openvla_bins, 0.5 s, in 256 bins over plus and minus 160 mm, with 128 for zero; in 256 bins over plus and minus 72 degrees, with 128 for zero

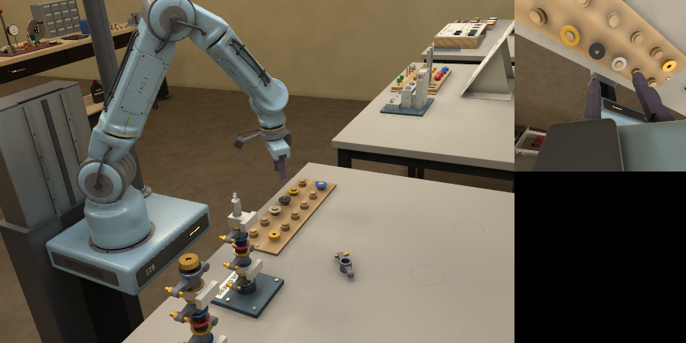R 55 -12 1268, 14 89 43, 21 40 -89, 42. Base. Camera 666, -9 -90 -43

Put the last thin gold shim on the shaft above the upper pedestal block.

157 136 192 125 115 126 150 128 128 128
